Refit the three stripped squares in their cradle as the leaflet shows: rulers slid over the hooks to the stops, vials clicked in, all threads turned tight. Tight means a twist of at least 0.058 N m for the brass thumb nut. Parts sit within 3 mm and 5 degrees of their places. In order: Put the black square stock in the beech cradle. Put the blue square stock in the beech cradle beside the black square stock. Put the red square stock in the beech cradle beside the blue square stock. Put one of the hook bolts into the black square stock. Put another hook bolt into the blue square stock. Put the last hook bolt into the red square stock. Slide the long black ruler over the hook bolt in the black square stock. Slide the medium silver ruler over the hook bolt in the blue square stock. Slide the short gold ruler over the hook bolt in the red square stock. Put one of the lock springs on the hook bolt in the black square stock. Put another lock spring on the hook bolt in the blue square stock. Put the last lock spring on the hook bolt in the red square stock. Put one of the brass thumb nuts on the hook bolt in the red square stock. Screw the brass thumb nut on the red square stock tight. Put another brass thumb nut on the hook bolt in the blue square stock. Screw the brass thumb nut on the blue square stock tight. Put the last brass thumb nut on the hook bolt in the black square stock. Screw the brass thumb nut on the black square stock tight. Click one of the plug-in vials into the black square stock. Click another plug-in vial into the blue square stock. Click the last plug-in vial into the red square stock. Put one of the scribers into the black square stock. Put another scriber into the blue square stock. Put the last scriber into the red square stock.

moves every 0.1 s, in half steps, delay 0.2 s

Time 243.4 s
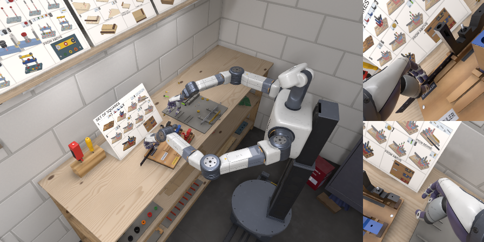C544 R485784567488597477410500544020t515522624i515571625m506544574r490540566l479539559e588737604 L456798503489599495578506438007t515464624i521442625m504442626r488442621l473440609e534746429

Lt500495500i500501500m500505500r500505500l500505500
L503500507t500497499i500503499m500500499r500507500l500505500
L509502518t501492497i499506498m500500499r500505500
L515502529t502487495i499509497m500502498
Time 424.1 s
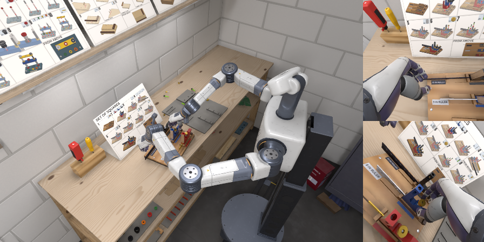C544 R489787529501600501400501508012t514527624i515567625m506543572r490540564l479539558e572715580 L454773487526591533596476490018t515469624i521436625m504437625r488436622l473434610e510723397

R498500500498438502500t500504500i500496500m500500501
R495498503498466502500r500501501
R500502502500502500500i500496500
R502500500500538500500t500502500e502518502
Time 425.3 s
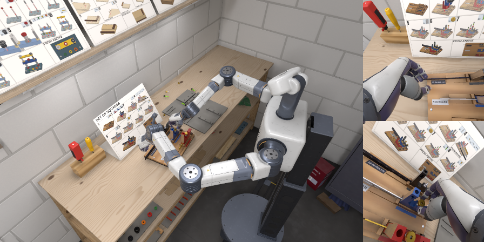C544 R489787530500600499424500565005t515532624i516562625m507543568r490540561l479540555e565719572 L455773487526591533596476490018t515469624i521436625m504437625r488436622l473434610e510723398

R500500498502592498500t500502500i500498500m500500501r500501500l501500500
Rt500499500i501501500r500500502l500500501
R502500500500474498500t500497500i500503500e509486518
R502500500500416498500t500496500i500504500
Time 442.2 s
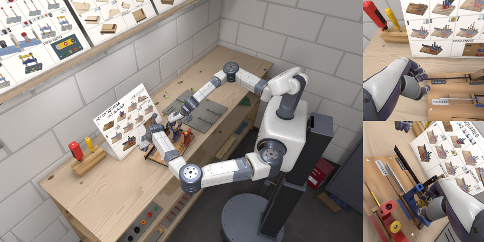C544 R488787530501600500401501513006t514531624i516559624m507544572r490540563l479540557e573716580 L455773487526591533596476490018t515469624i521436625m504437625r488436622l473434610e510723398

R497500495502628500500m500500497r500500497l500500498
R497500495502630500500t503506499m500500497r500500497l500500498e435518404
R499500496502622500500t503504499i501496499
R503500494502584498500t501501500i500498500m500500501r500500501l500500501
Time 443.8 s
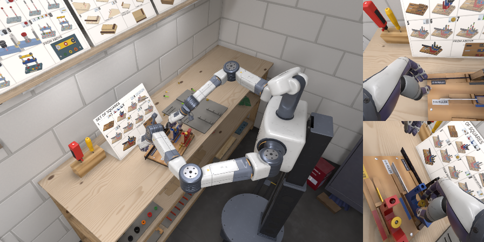C544 R489787529500600500403501475013t514527624i515566625m506543573r490540564l479539559e576714583 L455773487526591533596476490018t515469624i521436625m504437625r488436622l473434610e510722397

R493500505500498500500t500505500i500496500m500501501r500500501l500500501
R498500502500536498500t500504499i500497499m500500501l501500500e498516500
R500500500500562500500t501506499i501496499m500500498r500500498l500500498
R498500500500574502500i501496499m500500497r500500497
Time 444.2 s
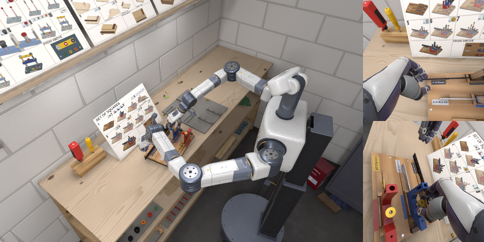C544 R488787530501600501405501468007t515531624i515562625m506544574r490540566l479539560e576716583 L455773487526591533596476490018t515469624i521436625m504437625r488436622l473434610e510722398

R498500500500588502500t501506498m500500497l500500497
R498500498500604500500i500496499m500500497r500500497
R498500498500618500500t502506498m500500497r500500497l501501498e441510436
R496500497502626500500t502507498i500494498m500500497r500500497l501501498
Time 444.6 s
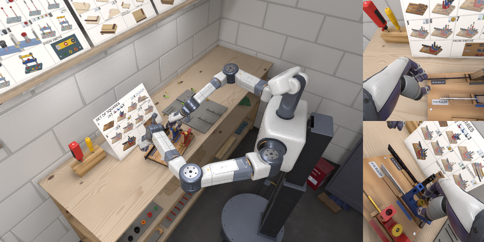C544 R488787530500600500403501524006t514532624i516561625m506544570r491540562l479539556e572719580 L455773487526591533596476490018t515469624i521436625m504437625r488436622l473434610e510722398

R496498497502630500500t503507499m500500497r500500497l500501498
R498500498502632500500e436522398
R503500496502602500500t501503499i500498499m500500499r500500499
R505500495502554498500t500500499i500501500m500500502r500500502l500500501
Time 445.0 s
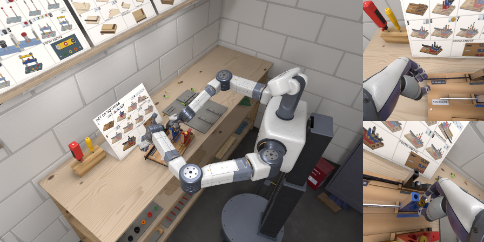C544 R488787530500600499454501589006t513532624i516561624m506544566r491540559l479541554e560722564 L455773487526591533596476490018t515469624i521436625m504437625r488436622l473434610e510722397

R507500497502488498500t500497500i500502500
R504500501500426500500i500502500r500500501e530482557
R502500502500386500500
R502498502500370500500r500500501l501499501e562476593
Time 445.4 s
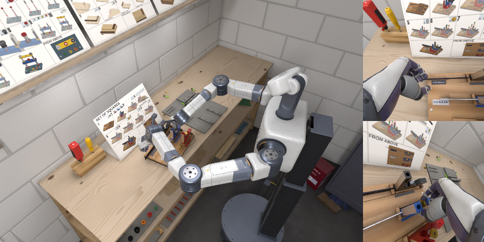C544 R488787529500600500457500590009t513529624i516564625m506544568r491540560l478541555e559722562 L454773487526591533596476490018t515469624i521436625m504437625r488436622l473434610e510722397

R502500500500370500500
R502500500500372500500e567484578
R500498500498384502500t501499500i500502500m500500502r500500502l500500502e553478555 Le500496502
R500498502498400502500t501498501i500502501r499500503
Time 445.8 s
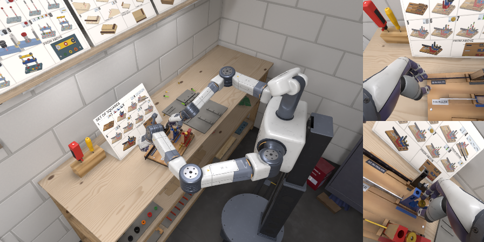C544 R489787529501600501404501527010t513529624i515564625m506544568r491540561l479540555e571719579 L455773487526591533596476490018t515469624i521436625m504437625r488436622l473434610e510723397

R500498502498416502500m500500502r499501503
R498500502498430502500t501499500i500501500m500500502r500500502l500500502
R496498501498456502500m500500502r500500502
Rm500500502
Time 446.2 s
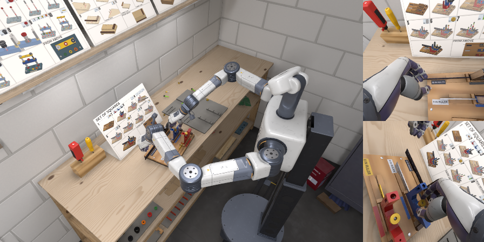C544 R489787530500600501405500468013t514527625i516567625m506544571r490540565l479540558e576716584 L455773487526591533596476490018t515469624i521436625m504437625r488436622l473434610e510722398

R500500500500496500500m500500502l500499501
Rm500500502
hold
Ri499501500
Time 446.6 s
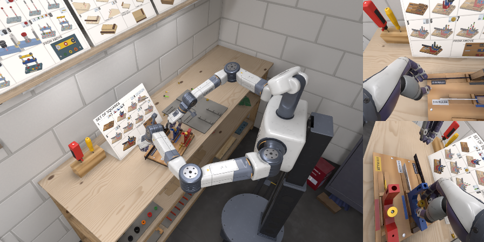C544 R488787530500600500408500460013t515527624i516567625m506544574r490540566l478539560e577717584 L455773487526591533596476490018t515469624i521436625m504437625r488436622l473434610e510722398

R498500502t500504500i499497500
R495500503500498500500
R495500503500516500500t500504500i500496500
R498502502500544500500t500499500i500501500
R498502498500568500500t500503499i500497499m500500499r500501499l500500499
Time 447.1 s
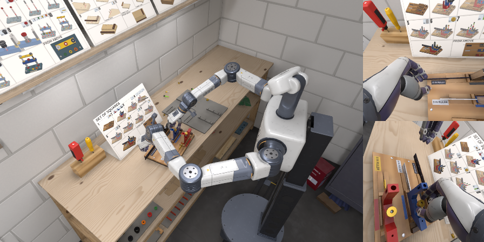C544 R488787530500600500408500460010t515530624i515565625m506544574r490540566l478539560e576717584 L455773487526591533596476490018t515469624i521436625m504437625r488436622l473434610e510722398

R498500498500580500500t500507498i501493498m500500497r500500497l501500497
R498500498500596500500t501508498r500500497
R498500498500612500500m500500497r500500497l501501497e451508448
R499500496500624500500m500500497r500500497l501501497
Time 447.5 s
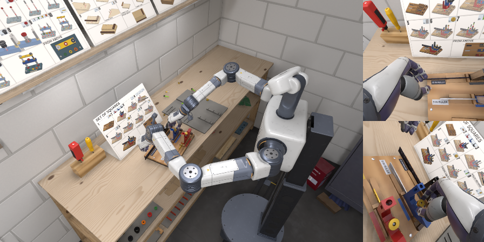C544 R488787530500600500400500504006t514531624i516561624m507544572r490540564l479539558e573717581 L455773487526591533596476490018t515469624i521436625m504437625r488436622l473434610e510722398

R497498495502628500500t503506499m500500497r500500497e433512414
R497500495502630498500m500500497r500500497l500500498
R499500496502624498500t503505499e441520401
R503500494502584498500t501502500i500499500m500500501r500500501l500500501
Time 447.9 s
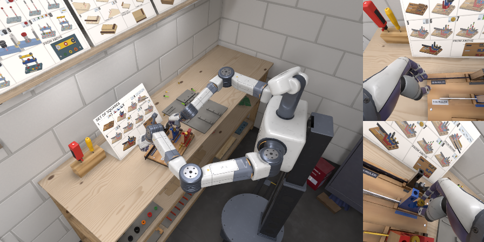C544 R488787530500600499434500575005t513532623i516561624m507544568r490540560l479540554e561720566 L455773487526591533596476490018t515469624i521436625m504437625r488436622l473434610e510722398

R505500493502530498500t501499500i500501500
R505502497500460498500t501497500i500501500
R502502498498406500500t501498500
R502500502498376500500e557474594
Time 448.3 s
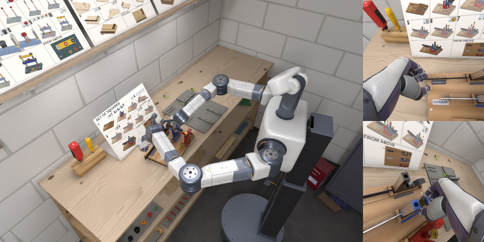C544 R488787529500600501473499596007t512531624i515563625m507544569r490540561l479540555e558721560 L454773487526591533596476490018t515469624i521436625m504437625r488436622l473434610e510723397

R504500503500370500500
R502500500500370500500e565482584
R500500500500374500500
R500498500498392502500e544478545 Le500498500
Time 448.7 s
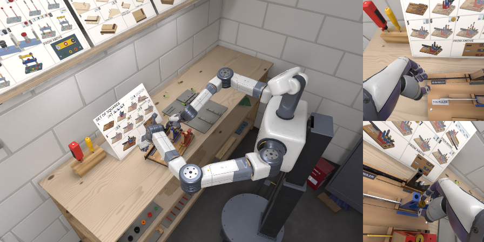C544 R489787530500600500412500548009t513529624i516563624m507544569r490540561l479540555e569718577 L455773487526591533596476490018t515469624i521436625m504437625r488436622l473434610e510723397

R500500502498410502500
R500498502498422500500t500499500m500500501r500500501
R496498501498438502500t502500501i499502501m499500506r500500505l500499505
R493498503498464502500t502505500i500498500m499500504r500500504l500500504
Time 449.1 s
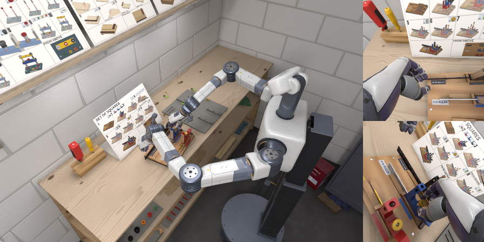C544 R489787529500600501402500481009t513529624i516563624m507544569r490540561l479540555e576715583 L455773487526591533596476490018t515469624i521436625m504437625r488436622l473434610e510722397

R493500503500498500500t503509498i501494498m500500498r499501499l500501499
R498502502500536498500i501493498m500500497r500500497l501500497e498516500
R498502500500562500500t501505499i500497500m500500497r500500497l501500498
R498500500500576502500t501505499i500496500m500500497r500500497l500501498
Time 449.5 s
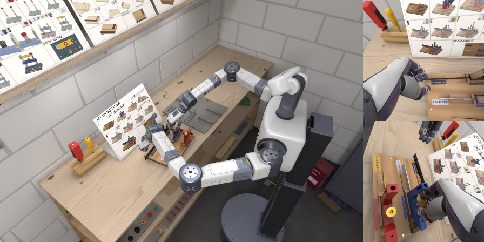C544 R488787530500600500407500464006t515532624i516562624m506544571r490540563l479540557e576716583 L455773487526591533596476490018t515469624i521436625m504437625r488436622l473434610e510722398

R498498500502592502500t501507499m500500497l500500498
R498500498500608500500t502508498i501495498m500500497r500500497l500500498
R496500497500620500500m500500497r500501497l500501498
R496500497502628500500t503507498m500500497l500501498e434516418
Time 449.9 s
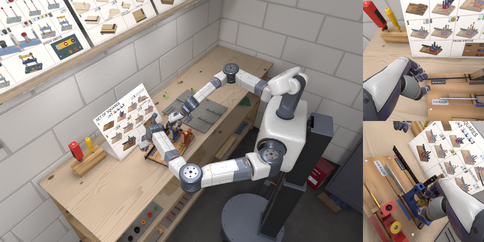C544 R488787530500600500401500516006t513532624i515561625m506544567r490540560l479540554e572719579 L455773487526591533596476490018t515469624i521436625m504437625r488436622l473434610e510722398

R498500498502630500500t504507498m500501498l500501498
R498500498502632500500t504506499r500501499e434520396
R503500496502598498500t502503500i500498500l500501500
R505500495502550498500t500499500i500501500m500499501r500500501l500500501
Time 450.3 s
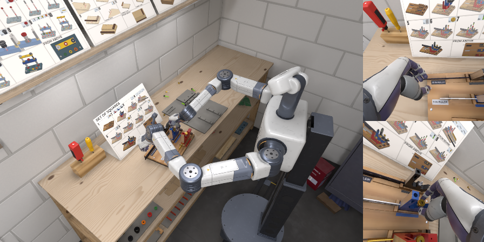C544 R488787530500600499446501584006t513532624i516561624m506544564r490541557l478541552e560723563 L455773487526591533596476490018t515469624i521436625m504437625r488436622l473434610e510722398

R506500499502480500500t500497500i500502500r500499501
R504500501502420500500i500502500e533480561
R502498502500384500500
R502500502500370500500e564474594
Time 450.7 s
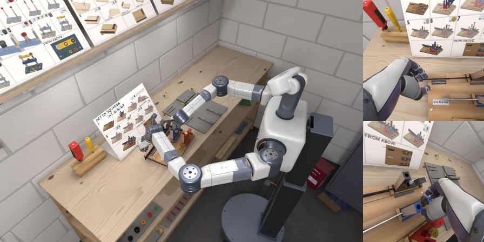C544 R488787529500600500463500593009t512530624i516563625m506544564r490541558l478541552e560723563 L454773487526591533596476490018t515469624i521436625m504437625r488436622l473434610e510722397

R500500502500372500500
R500500500500374500500
R500498500498386502500t501498500i500501500m500500502r500500502l500500502e549482554
R500498500498402502500i499502500m500500505
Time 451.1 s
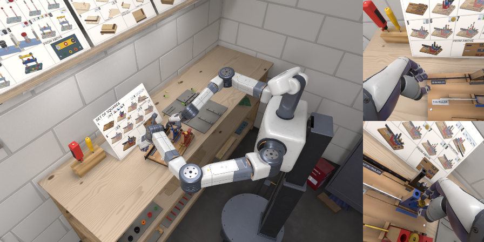C544 R489787530501600501406501535010t513529624i516564625m506544565r490541558l478541552e571719579 L455773487526591533596476490018t515469624i521436625m504437625r488436622l473434610e510722397

R500498502498416502500t502498500m500500504r500501504l501498503
R498500502498430502500t502505500i500497500m500500507r500499507l501498506
R493498505498458502500t501504500
R491498502498490502500t500504500
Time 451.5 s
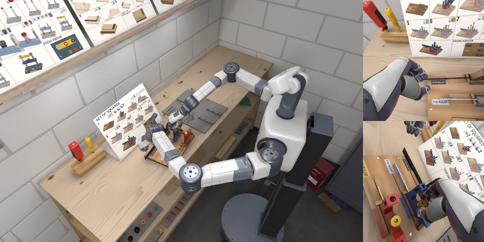C544 R489787530501600501404501471013t514527624i515566625m507543569r490541561l478540555e576717584 L455773487526591533596476490018t515469624i521436625m504437625r488436622l473434610e510722398

R496500501500530500500t500502500r499500500
R500502500500560498500t501506498i501495498m500500497r500500497l500500497
R498500500500576500500t501507498i501494498l501500497
R498500500500590500500t501508498i500494498m500500497r500500497
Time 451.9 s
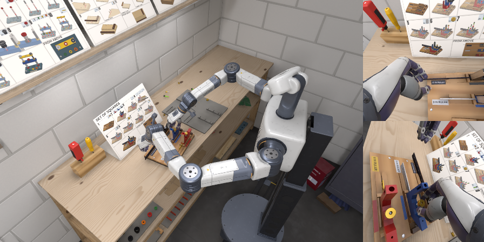C544 R488787530500600500404500472007t515531624i516563625m507543574r490540566l479539560e576717583 L455773487526591533596476490018t515469624i521436625m504437625r488436622l473434610e510722398

R498498498500606500500i500495499m500500497r500500497l501501498
R497498495502620500500t503507498i500496499m500500497r500500497l500500498e445510439
R497500495502626500500t505507498m500500497r500500497l500500498
R497500495502630500500m500500497r500500497l500500498e429514403
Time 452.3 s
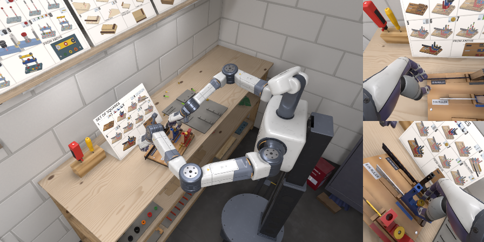C544 R488787531501600499406501534005t512532623i516560624m507544569r490540562l479540556e569719576 L455773487526591533596476490018t515469624i521436625m504437625r488436622l473434610e510722398

R499500496502630500500t506506499
R501500494502602500500t503503500i500498500m500500499r500500499
R503500493502556498500t501500500i500500499m500500502r500500502l500500501
R505500497502488498500t499498500i500501500
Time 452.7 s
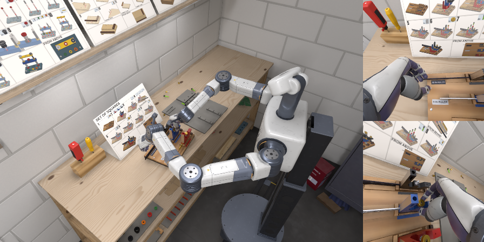C544 R488787530499600499463500593005t512531623i516561624m507544566r491540559l479540553e558723560 L455773487526591533597476490018t515469624i521436625m504437625r488436622l473434610e510722398

R504500501500424498500i500501500r500500501e528478554
R504500503500384500500i500501500
R504500503500372500500e563472596
R502502500500370500500
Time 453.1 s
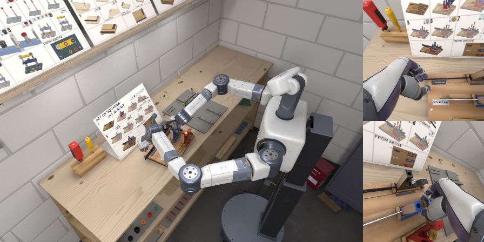C544 R488787529500600500448500585009t511529624i516563625m507544568r491539560l479540554e562720567 L454773487526591533596476490018t515469624i521436625m504437625r488436622l473434610e510722397

R500500500498372500500
R500498500498382500500t501499500i500501500m500500502r500500502l500500502e552480557 Le500500500
R500498502498402502500t502498501i499503501m500499503r500501504
R500496502498416502500t503498501m499500504
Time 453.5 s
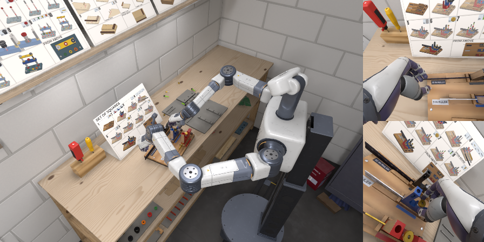C544 R489788529501600500401501517009t511529624i516563624m507544568r491539560l479540555e573717581 L454773487526591533596476490018t515469624i521436625m504437625r488436622l473434610e510723397

R498500502498428502500t503504501i500498501m499500505r499501504l501499504e514500513 Le500502500
R493498503498452502500t502504500i500499500
R491500504500486502500t501508498i501493498m500501500r499500500l500500501
R496500501500526500500t500503499i500497499m500501500r500499500l500501500e496504497
